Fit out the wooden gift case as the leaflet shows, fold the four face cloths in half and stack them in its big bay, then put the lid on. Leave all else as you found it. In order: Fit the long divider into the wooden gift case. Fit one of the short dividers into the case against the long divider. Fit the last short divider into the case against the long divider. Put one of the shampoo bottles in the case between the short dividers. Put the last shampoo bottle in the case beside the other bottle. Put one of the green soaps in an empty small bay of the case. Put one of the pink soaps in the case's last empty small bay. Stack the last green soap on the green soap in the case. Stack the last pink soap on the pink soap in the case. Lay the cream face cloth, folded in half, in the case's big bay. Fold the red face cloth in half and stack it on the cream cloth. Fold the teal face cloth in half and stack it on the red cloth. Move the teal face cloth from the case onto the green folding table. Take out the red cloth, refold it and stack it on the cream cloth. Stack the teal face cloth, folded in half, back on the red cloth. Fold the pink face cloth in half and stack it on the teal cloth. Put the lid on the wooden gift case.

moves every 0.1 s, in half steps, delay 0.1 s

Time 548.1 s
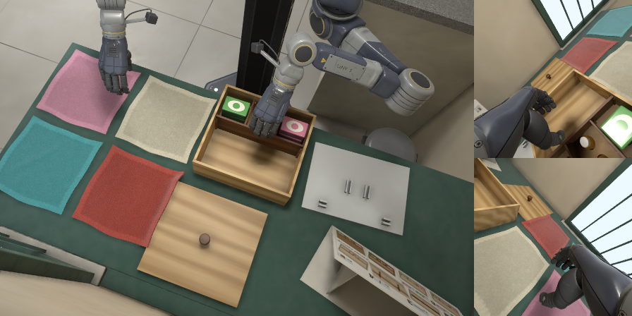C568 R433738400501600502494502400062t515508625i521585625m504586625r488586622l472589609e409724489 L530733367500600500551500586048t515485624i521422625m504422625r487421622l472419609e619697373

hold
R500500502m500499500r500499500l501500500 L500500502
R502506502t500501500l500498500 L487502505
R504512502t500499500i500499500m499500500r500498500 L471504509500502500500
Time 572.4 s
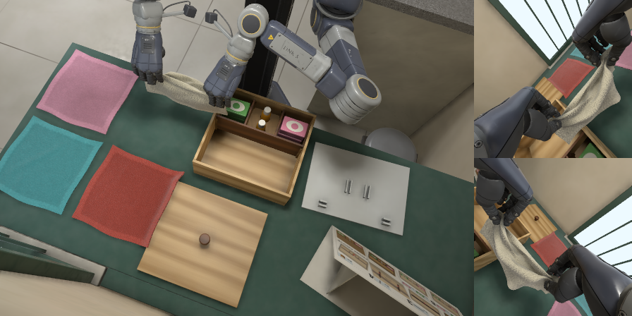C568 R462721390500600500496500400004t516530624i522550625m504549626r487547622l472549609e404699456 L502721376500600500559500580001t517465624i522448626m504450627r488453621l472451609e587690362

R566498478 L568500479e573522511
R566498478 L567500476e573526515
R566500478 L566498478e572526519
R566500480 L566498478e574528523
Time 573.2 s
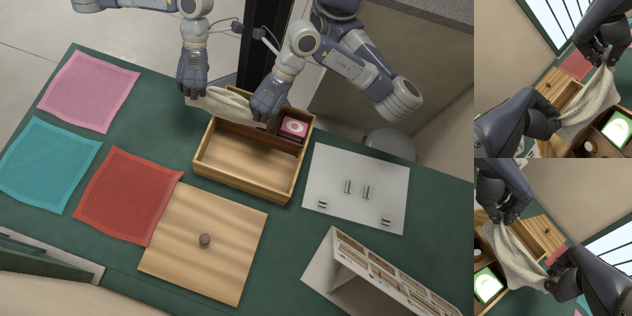C568 R490721380499600500496500400004t516530624i522549625m504549626r487547622l472549609e419686426 L530721366500600499559501580001t517465624i522448626m504450627r488453621l472451609e617702372

R556500481 L556500481
R550502483e542484460 L552502483e547524537
R544508486498500500500 L546506486
R537514490 L539512490498500500500
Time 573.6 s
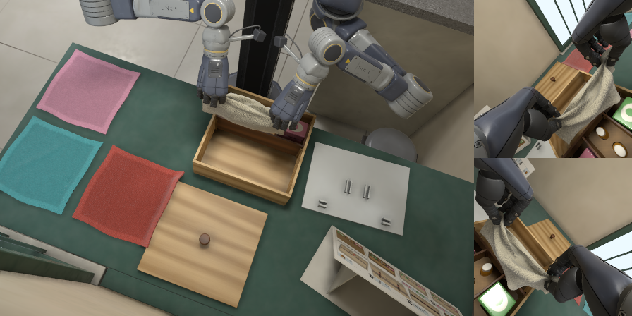C568 R502722375499600500496500400004t516530624i522549625m504549626r487547622l472549609e428682417 L542722361500600499559501580001t517465624i522448626m504450627r488453621l472451609e628709380

R531516491498500500500 L531518491
R525518492496500502500 L525520490498500500500
R519518496 L519518494496498502500
R512516497 L512514497
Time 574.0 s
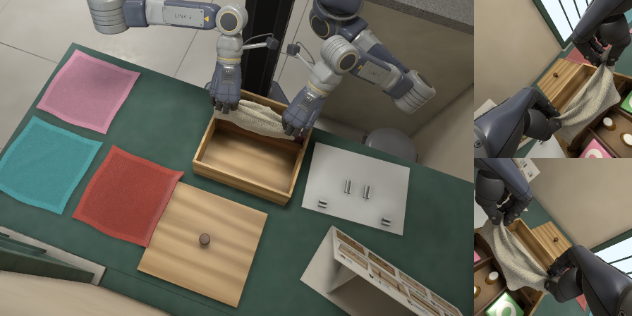C568 R509726373498600498496498400004t516530624i522550625m504549626r487547622l472549609e434683412 L549726359499600498559502580001t517465624i522447626m504450627r488453621l472451609e632716386

R506510501498500500500 L506508501498500500500
hold
hold
hold
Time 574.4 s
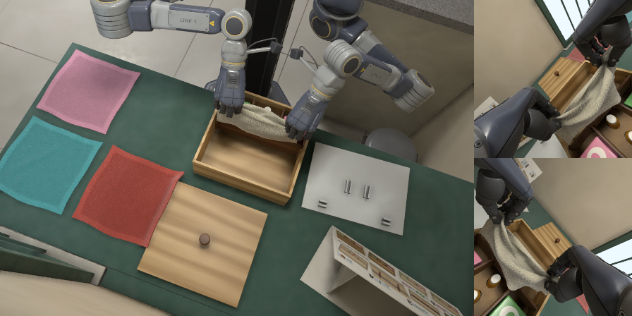C568 R511728372498600497496497400004t516530624i522550625m504549626r487547622l472549609e434684411 L550727358499600497559503581001t517465624i522447626m504450627r488453621l472451609e633717387

R498498502
hold
L498498502
hold
hold
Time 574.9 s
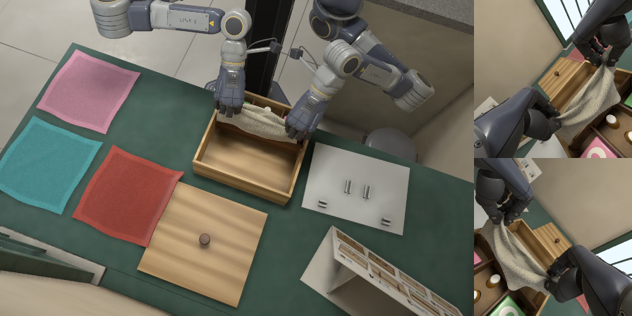C568 R510728372498600497496497400004t516530624i522550625m504549626r487547622l472549609e434684411 L550727358499600497559503581001t517465624i522447626m504450627r488453621l472451609e633717387

hold
hold
R501500510 L501502510
R502504516 L502504516
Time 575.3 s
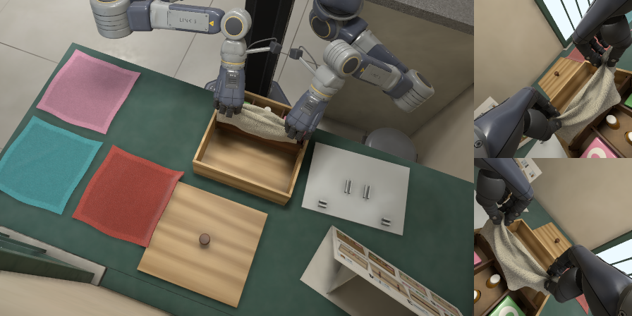C568 R510728372498600497496497400004t516530624i522550625m504549626r487547622l472549609e434684411 L550727358499600497559503581001t517465624i522447626m504450627r488453621l472451609e633717387

R506506523e498494502 L506506523
R505508529 L507508529
R507508533 L509510533
R509510533 L509512533
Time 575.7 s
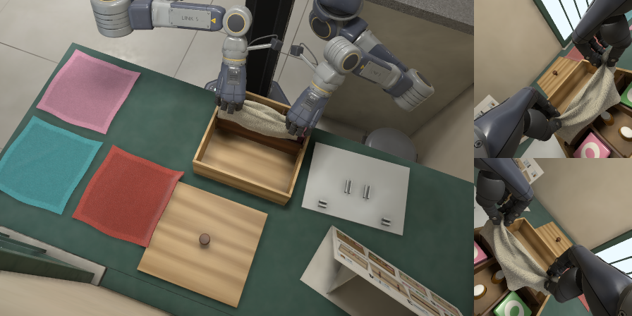C568 R512729377498600497496497400004t516530624i522550625m504549626r487547622l472549609e435683411 L551729363499600497559503581001t517465624i522447626m504450627r488453621l472451609e635720390

R507516531500498498500 L507516529e512510519
R504520524 L506522523
R501526514500500500500 L501528512
R499532506 L500532504
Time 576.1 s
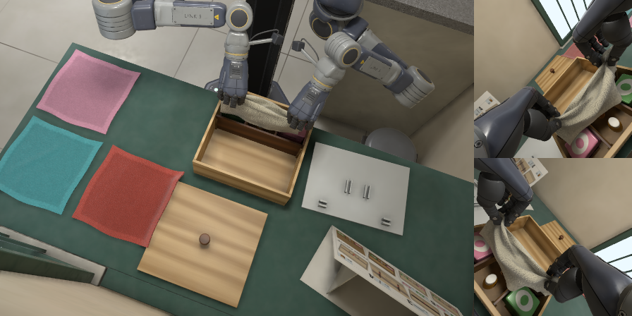C568 R513733382499600497496497400004t516530624i522550625m504549626r487547622l472549609e436685410 L553734369499600497559504581001t517465624i522447626m504450627r488453621l472451609e637723394

R498536496 L498534496
R495536489e496514500 L495534489
R491532485 L493532485
R490530481 L492530481
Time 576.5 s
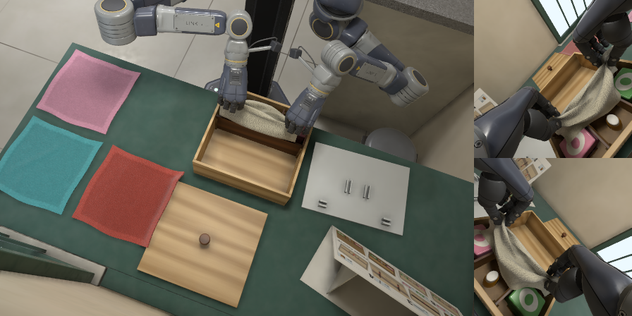C568 R513741381499600497496497400004t516530624i522550625m504549626r487547622l472549609e435688410 L552741367499600497559503581001t517465624i522447626m504450627r488453621l472451609e636730397

R490530479 L490528479
R490528477 L490528477
R490528477 L490528477498500500500
R488528477 L490528477
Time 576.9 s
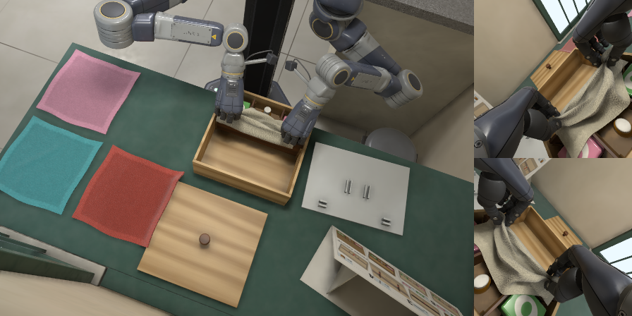C568 R511748375499600497496497400004t516530624i522550625m504549626r487547622l472549609e434692410 L550748361499600497559503581001t517465624i522447626m504450627r488453621l472451609e635734398

R490528477498500500500e492510503 L490528477
R490528477 L490528475
R490528477 L490528477e496510502
R490528477 L490528477e496510500
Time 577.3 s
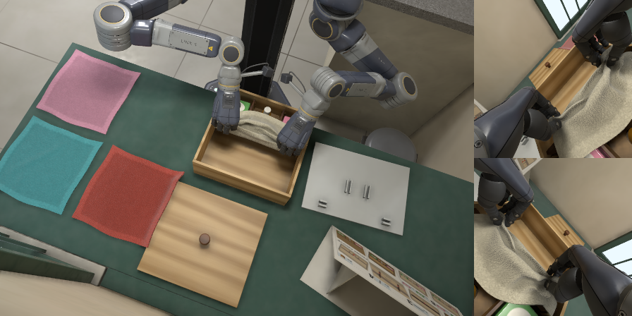C568 R509754370499600497496496400004t516530624i522550625m504550626r487547622l472549609e433695410 L548754356499600497559503581001t517465624i522447626m504450627r488453621l472451609e633737398

R490528477 L492526477e494512499
R488528477 L490526477e492516499
R490528477 L490528477498500502500e492512501
R490528477498500502500 L490528475
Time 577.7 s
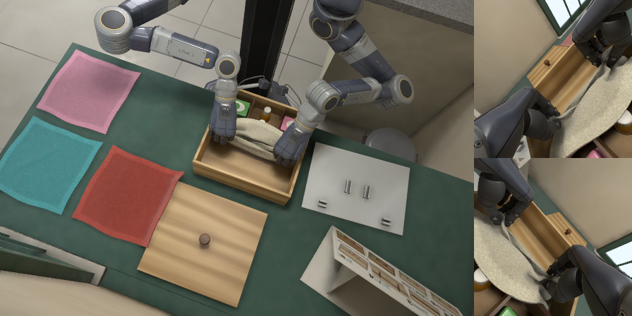C568 R507761364499600497496496400004t516530624i522550625m504550626r487547622l472549609e432699410 L546761350499600496559504581001t517465624i522447626m504450627r488453621l472451609e631740398

R490526479 L492526477
R490524479 L492524479
R492522481 L492522481
R492522481 L492522481
